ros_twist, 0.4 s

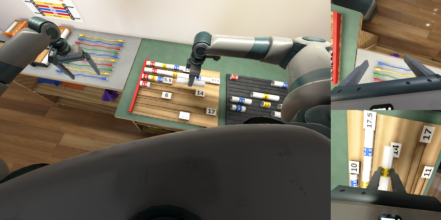R 514 -251 894, -1 0 -100, -92 39 0, 32. L 649 329 947, 0 0 -100, 0 100 0, 128. Base. Head -12 68. Camera 113 -12 1533, 37 -8 -93, -21 -98 0

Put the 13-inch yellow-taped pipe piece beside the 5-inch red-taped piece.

right_twist: {linear: {x: 0.052, y: 0.224, z: -0.007}, angular: {x: 0.01, y: -0.02, z: 0.00}}
right_gripper: {position: 0.022}
left_twist: {linear: {x: 0.000, y: 0.001, z: 0.000}, angular: {x: 0.00, y: 0.00, z: 0.00}}
left_gripper: {position: 0.128}
cmd_vel: {linear: {x: 0.000, y: 0.000}, angular: {z: 0.000}}
head: {pan: 0.00, tilt: 0.00}
